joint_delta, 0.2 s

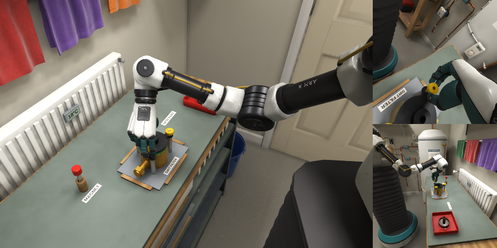R joints 29 28 80 66 -109 -81, 464 -323 143, 0 1 -100, 0 100 1, 19, tips 14 30 124, 24 64 125, 6 65 125, -10 42 56, -22 42 51. Torso joints 447. Base. Camera 336 234 756, 3 -74 -67, -100 -6 2

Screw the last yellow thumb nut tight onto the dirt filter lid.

R497500501499502499485t503520494i498490497m500490496r500501500l501500500 B500500500
